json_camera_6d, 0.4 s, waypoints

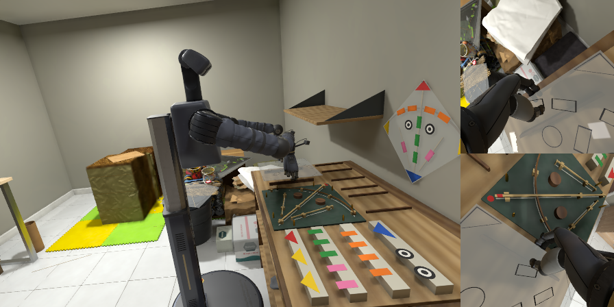R 355 129 1310, 10 72 69, 6 69 -72, 16, tips 15 33 124, 24 67 125, 6 60 125, -10 41 61, -21 40 56. L 355 52 1588, 10 97 -22, -5 -22 -98, 16, tips 15 -33 124, 24 -68 125, 6 -61 125, -10 -41 61, -21 -40 55. Base. Camera 1427, -11 -96 -27
{"right": {"position": [0.355, 0.129, 1.310], "rotation": [0.994, -0.110, -0.028, 0.056, 0.690, -0.722], "gripper": 0.016, "thumb": [0.015, 0.033, 0.124], "index": [0.024, 0.067, 0.125], "middle": [0.006, 0.060, 0.125], "ring": [-0.010, 0.041, 0.061], "little": [-0.021, 0.040, 0.056]}, "left": {"position": [0.355, 0.052, 1.588], "rotation": [0.994, -0.107, -0.026, -0.048, -0.216, -0.975], "gripper": 0.016, "thumb": [0.015, -0.033, 0.124], "index": [0.024, -0.068, 0.125], "middle": [0.006, -0.061, 0.125], "ring": [-0.010, -0.041, 0.061], "little": [-0.021, -0.040, 0.055]}, "base": [0.000, 0.000, 0.000]}

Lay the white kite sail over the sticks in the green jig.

{"right": {"position": [0.355, 0.152, 1.177], "rotation": [0.994, -0.111, -0.020, 0.062, 0.685, -0.726], "gripper": 0.001, "thumb": [0.015, 0.037, 0.123], "index": [0.024, 0.065, 0.124], "middle": [0.006, 0.059, 0.125], "ring": [-0.010, 0.041, 0.061], "little": [-0.021, 0.040, 0.056]}, "left": {"position": [0.353, 0.073, 1.455], "rotation": [0.994, -0.106, -0.026, -0.048, -0.210, -0.977], "gripper": 0.001, "thumb": [0.015, -0.037, 0.123], "index": [0.024, -0.066, 0.125], "middle": [0.006, -0.058, 0.125], "ring": [-0.010, -0.041, 0.061], "little": [-0.021, -0.040, 0.055]}, "base": [0.000, 0.000, 0.000]}
